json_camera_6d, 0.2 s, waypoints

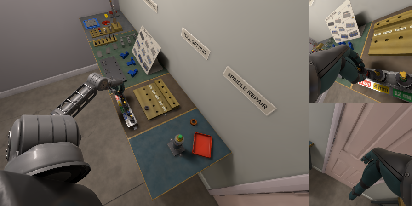R 345 453 53, 0 56 83, 89 -37 25, 96, tips 15 -12 123, 21 106 124, 4 106 125, -13 107 122. L -221 -68 903, 0 56 83, -42 75 -51, 19, tips 15 -28 124, 24 -62 125, 7 -62 125, -10 -43 56. Base. Head 63 56. Camera 781, 0 -56 -83
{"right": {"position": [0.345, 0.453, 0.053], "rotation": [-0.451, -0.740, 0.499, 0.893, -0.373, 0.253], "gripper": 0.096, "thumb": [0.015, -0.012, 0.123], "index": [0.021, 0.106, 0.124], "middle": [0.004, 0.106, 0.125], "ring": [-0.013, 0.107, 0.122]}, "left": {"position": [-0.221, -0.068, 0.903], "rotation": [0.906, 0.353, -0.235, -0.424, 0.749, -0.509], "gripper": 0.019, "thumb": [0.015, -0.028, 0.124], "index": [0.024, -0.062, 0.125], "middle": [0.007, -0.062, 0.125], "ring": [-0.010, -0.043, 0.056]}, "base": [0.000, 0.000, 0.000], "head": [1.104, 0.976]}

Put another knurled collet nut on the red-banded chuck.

{"right": {"position": [0.345, 0.453, 0.053], "rotation": [-0.451, -0.740, 0.499, 0.893, -0.373, 0.253], "gripper": 0.096, "thumb": [0.015, -0.012, 0.123], "index": [0.021, 0.106, 0.124], "middle": [0.004, 0.106, 0.125], "ring": [-0.013, 0.107, 0.122]}, "left": {"position": [-0.221, -0.064, 0.907], "rotation": [0.906, 0.352, -0.235, -0.424, 0.749, -0.509], "gripper": 0.004, "thumb": [0.016, -0.043, 0.120], "index": [0.022, -0.053, 0.123], "middle": [0.006, -0.055, 0.123], "ring": [-0.010, -0.042, 0.057]}, "base": [0.000, 0.000, 0.000], "head": [1.103, 0.976]}
